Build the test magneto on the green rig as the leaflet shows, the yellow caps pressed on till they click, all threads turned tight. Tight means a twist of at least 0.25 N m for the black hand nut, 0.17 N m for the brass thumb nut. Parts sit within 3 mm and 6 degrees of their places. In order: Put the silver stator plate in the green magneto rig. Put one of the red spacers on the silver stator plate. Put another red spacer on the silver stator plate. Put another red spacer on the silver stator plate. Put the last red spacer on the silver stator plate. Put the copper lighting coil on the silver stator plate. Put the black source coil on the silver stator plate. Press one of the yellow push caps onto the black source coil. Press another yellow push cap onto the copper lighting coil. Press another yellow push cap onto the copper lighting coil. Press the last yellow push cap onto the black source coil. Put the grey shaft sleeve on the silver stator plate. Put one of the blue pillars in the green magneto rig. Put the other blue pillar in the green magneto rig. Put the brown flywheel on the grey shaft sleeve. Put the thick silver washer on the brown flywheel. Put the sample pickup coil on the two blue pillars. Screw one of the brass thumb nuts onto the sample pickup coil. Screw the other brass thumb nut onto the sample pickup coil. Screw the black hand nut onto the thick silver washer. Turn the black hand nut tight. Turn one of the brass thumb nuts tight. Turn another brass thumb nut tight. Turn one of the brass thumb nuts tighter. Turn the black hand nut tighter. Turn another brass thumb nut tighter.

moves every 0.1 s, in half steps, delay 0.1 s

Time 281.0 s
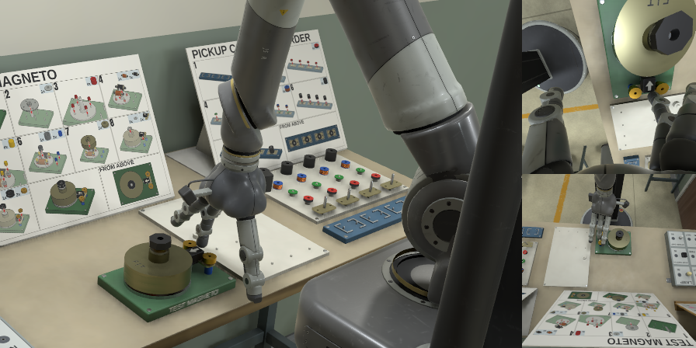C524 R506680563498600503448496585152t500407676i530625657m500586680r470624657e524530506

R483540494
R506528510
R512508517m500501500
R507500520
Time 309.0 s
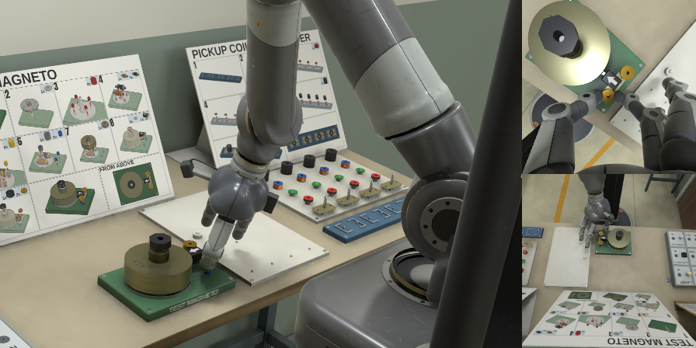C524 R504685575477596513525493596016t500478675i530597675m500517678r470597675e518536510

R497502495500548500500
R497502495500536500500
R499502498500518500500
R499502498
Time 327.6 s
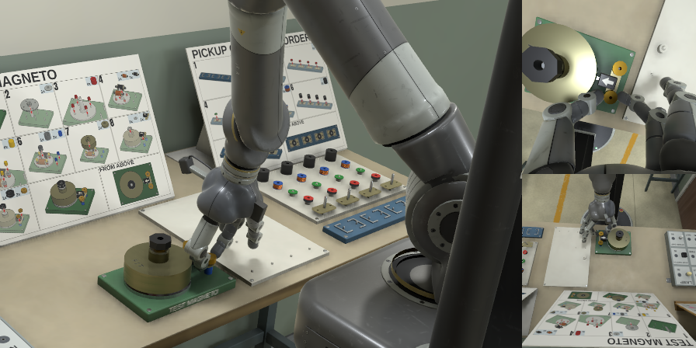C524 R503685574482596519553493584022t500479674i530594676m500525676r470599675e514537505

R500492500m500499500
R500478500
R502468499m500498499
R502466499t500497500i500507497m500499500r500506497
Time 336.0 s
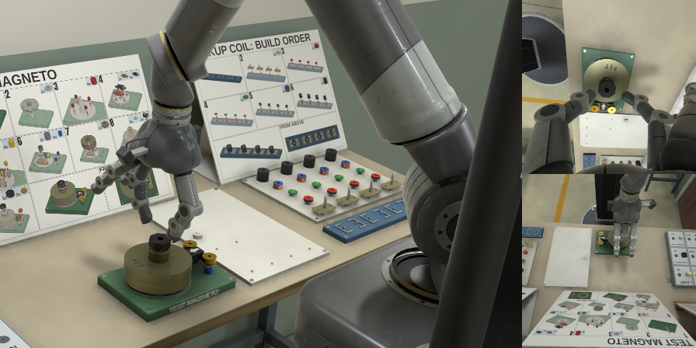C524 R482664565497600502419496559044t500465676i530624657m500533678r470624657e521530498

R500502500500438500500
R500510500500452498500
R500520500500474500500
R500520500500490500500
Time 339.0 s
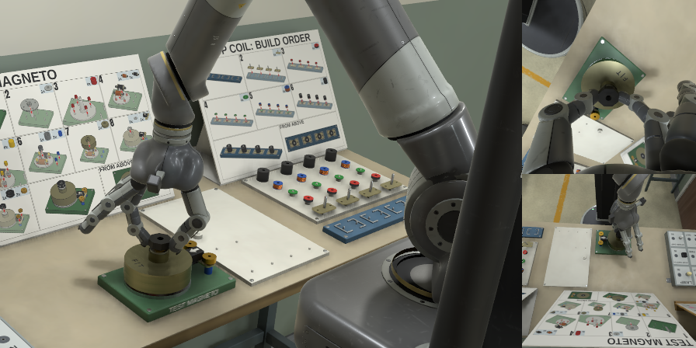C524 R482673564497600501406497533028t500472675i530613666m500524678r470613666e517534502

R500498500500566500500i500492505r500492505
R500498500500566500500i500492505r500492505
R500498500500566500500i500492505r500492505
R498498500500560500500i500492504r500492504e476516472
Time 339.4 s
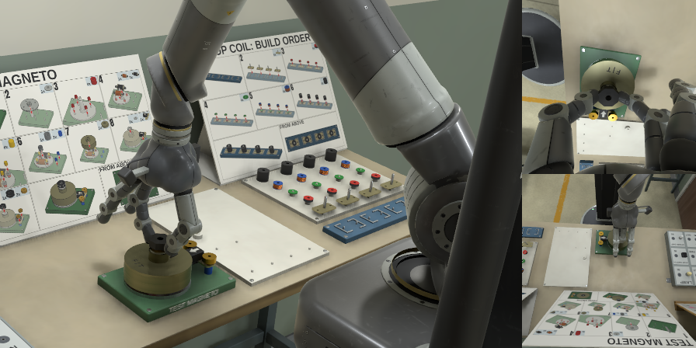C524 R482673565498600502434497575028t500472675i530604672m500524678r470604672e513536497

R498498500500536500500
R500498500500512500500i500496502
Ri500497501r500497501
hold
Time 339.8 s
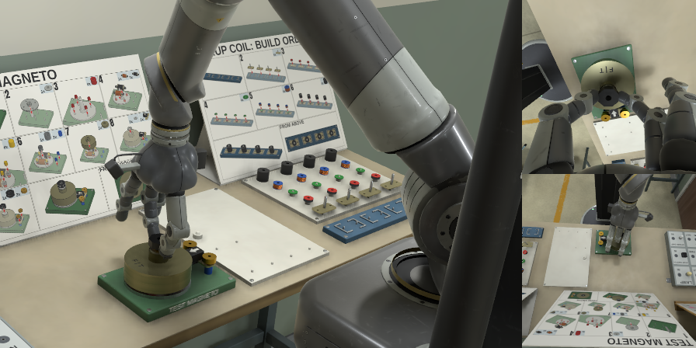C524 R483673565498600503453497588028t500472675i530597676m500524678r470597675e511538494

hold
hold
R498496500
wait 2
R498496500500528500500
R498496500500556500500
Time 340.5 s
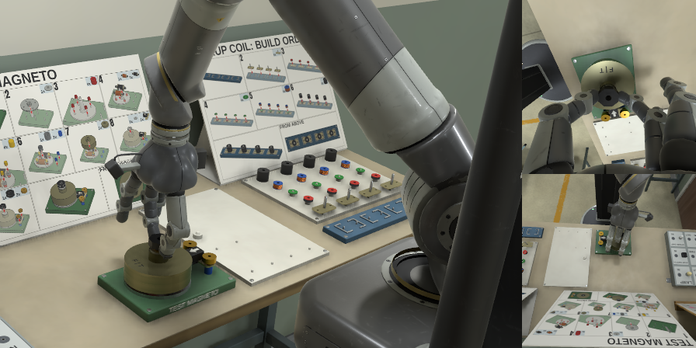C524 R482673565499600503455497589028t500472675i530595676m500524678r470595676e510539493

R498496500500566500500
R498496500500566500500e473524469
R498496500500566500500
R498496500500566500500
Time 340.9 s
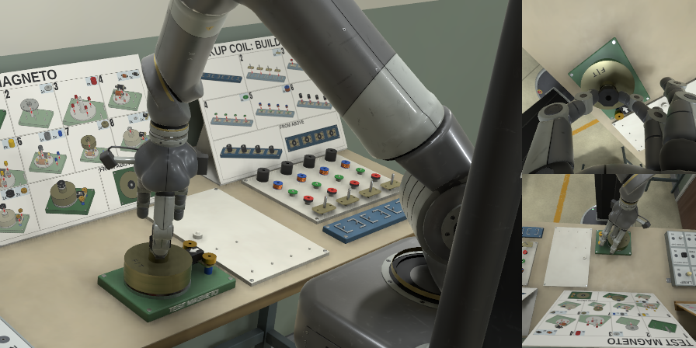C524 R483673565500600503502497600028t500472675i530595676m500524678r470595676e504544487

R500496500500566500500
R500496500500562500500
R498496500500540500500
hold
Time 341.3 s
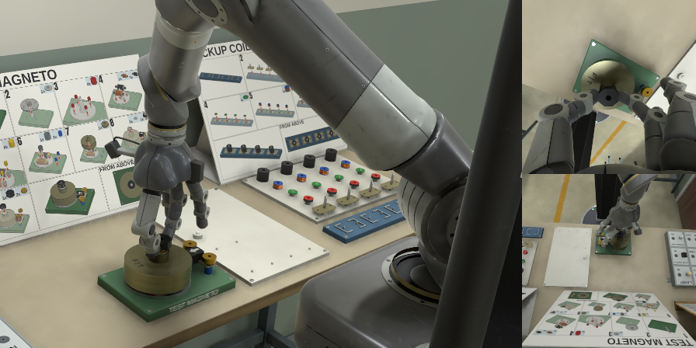C524 R483673564502600503547497588028t500472675i530595676m500524678r470595676e500549483

hold
R500496502500528500500e487518486
R500496502500556500500
R498496500500566500500
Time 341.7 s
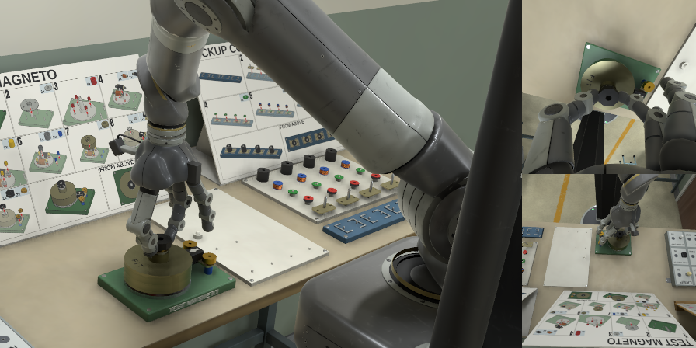C524 R483673564503600502561497579028t500472675i530595676m500524678r470595676e497552480

R500496502500568500500
R500496500500568500500
R500498500502570500500
R503500495500570500500
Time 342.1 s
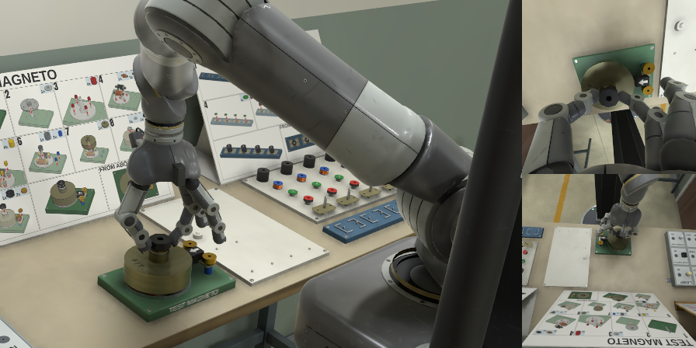C524 R482673565503600502591496541028t500473675i530595676m500525678r470595676e493560477

R504498491498564500500e481536483
R503498488498542500500e489524487
Re496510493
R503500495
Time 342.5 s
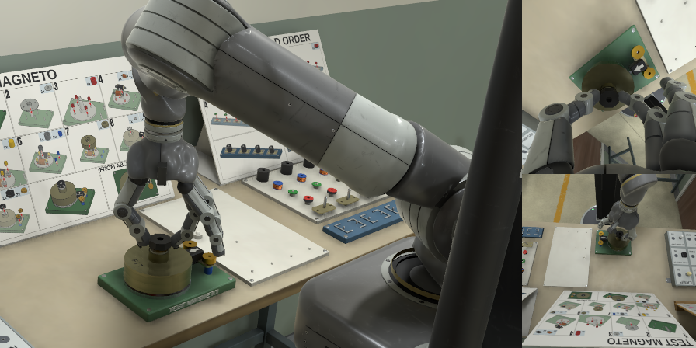C524 R482673565504600501600496505028t500473675i530595676m500525678r470595676e490565474

hold
R501500494498506500500
R501500494498524500500
R503500495500542502500
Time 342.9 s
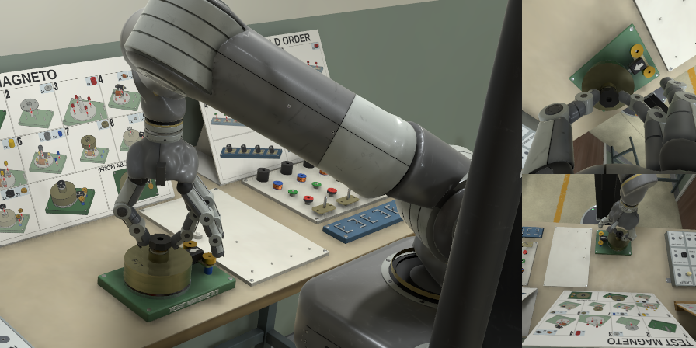C524 R482673565504600500600496502028t500473675i530595676m500525678r470595676e490566474

R503500495500550502500
R503500497500550500500
R500500498498532500500
R499500494498514500500
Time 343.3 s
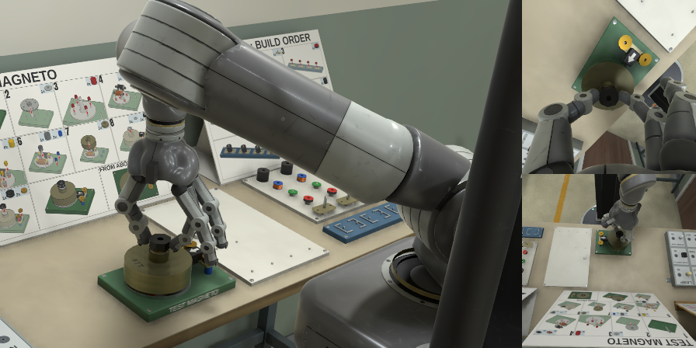C524 R483673565504600499595496470029t500472675i530595676m500524678r470595676e488570473

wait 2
Rt500520493m500468486
Rt500507498m500488496
Rt500499500m500501500
Rt500498500m500502500
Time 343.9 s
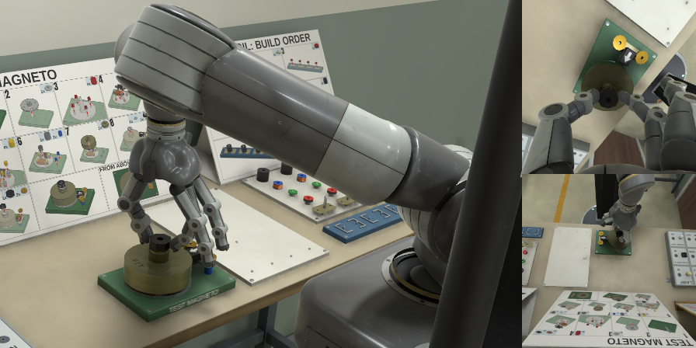C524 R483673565504600499594496467030t500471675i530595676m500525678r470595676e488570473

Rt500497500m500502500
Rt500497500m500502500
Rt500489500i500514493m500512499r500514493
Rt500489500i500517491r500520489
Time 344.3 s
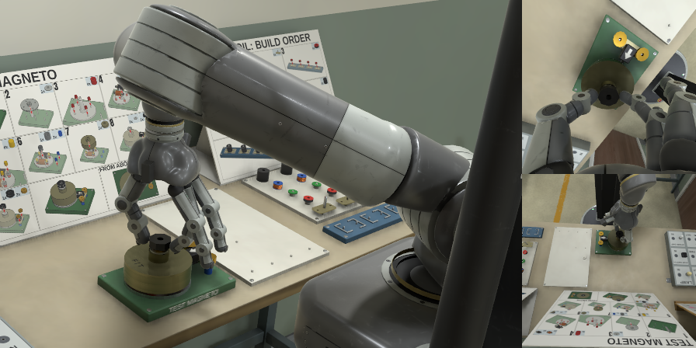C524 R482673564503600499594496466038t500467676i530595676m500529678r470595676e488570472

Rt500494500i500517490m500507500r500520488
Ri500516489r500515489
R500498502i500513490r500510492
R500488500i500509493r500507494
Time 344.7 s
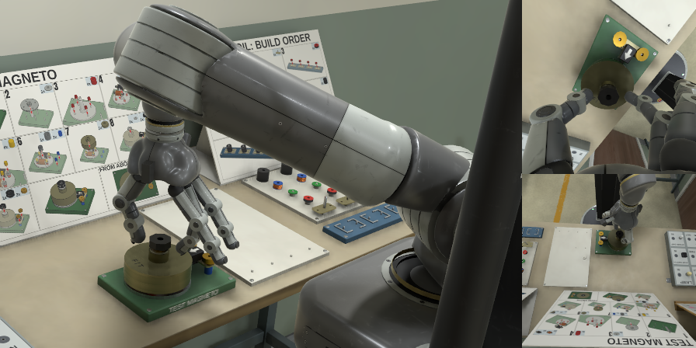C524 R483673564504600499594496466056t500460676i530618663m500538678r470619662e488570473

R500478500
R502474500i500502498
R500476500
R500486500r500501499
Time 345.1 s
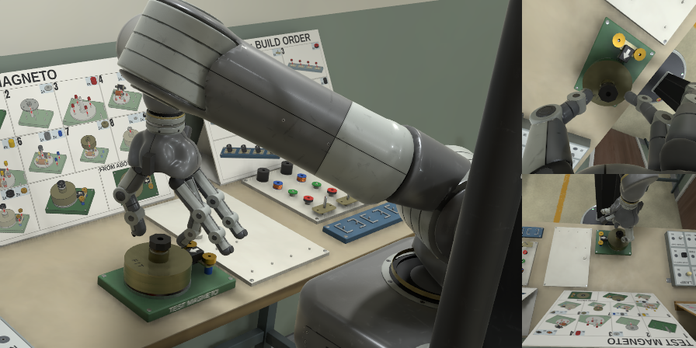C524 R483668564503600499594496466055t500460676i530624658m500538678r470624658e489567472

hold
hold
hold
hold
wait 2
